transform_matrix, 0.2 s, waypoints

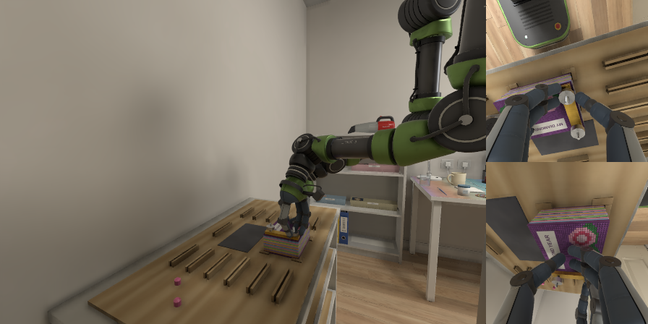R 449 45 87, 19 39 -90, -98 4 -19, 4, tips 0 -11 145, 12 10 147, -12 10 146. L 411 133 88, -1 0 -100, 36 93 0, 20, tips 0 21 144, 12 -17 146, -12 -17 146. Base. Camera 242 731 357, 48 -87 -11, -88 -48 -3
right matrix: 0.039 -0.982 0.185 0.449 -0.920 0.037 0.390 0.045 -0.390 -0.186 -0.902 0.087; gripper: 0.004; thumb: 0.000 -0.011 0.145; index: 0.012 0.010 0.147; middle: -0.012 0.010 0.146
left matrix: -0.933 0.361 -0.006 0.411 0.361 0.933 0.001 0.133 0.006 -0.001 -1.000 0.088; gripper: 0.020; thumb: 0.000 0.021 0.144; index: 0.012 -0.017 0.146; middle: -0.012 -0.017 0.146
base: 0.000 0.000 0.000

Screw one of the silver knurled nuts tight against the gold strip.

right matrix: 0.035 -0.983 0.180 0.448 -0.921 0.038 0.387 0.043 -0.387 -0.179 -0.904 0.079; gripper: 0.012; thumb: 0.000 -0.011 0.146; index: 0.012 0.027 0.152; middle: -0.012 0.010 0.147
left matrix: -0.989 0.146 -0.007 0.411 0.146 0.989 0.000 0.134 0.007 -0.001 -1.000 0.087; thumb: 0.000 0.020 0.144; index: 0.012 -0.018 0.146; middle: -0.012 -0.015 0.145
